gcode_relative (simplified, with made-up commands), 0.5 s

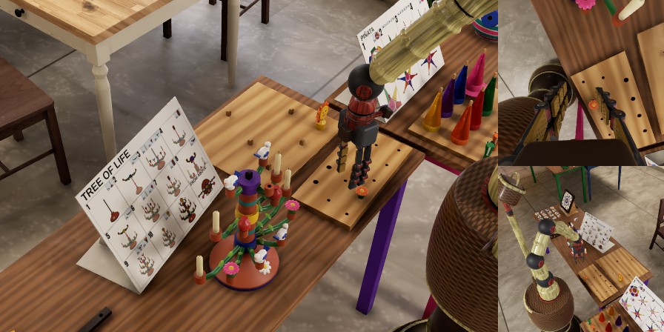R 381 220 193, -1 1 -100, 97 -23 -1, 50. Base. Camera -284 1311 1387, 49 -53 -69, -71 -71 4

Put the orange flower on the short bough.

G91 G1 X8.4 Y-90.2 Z-66.1 A-0.1 B0.4 C-5.6 S49.8
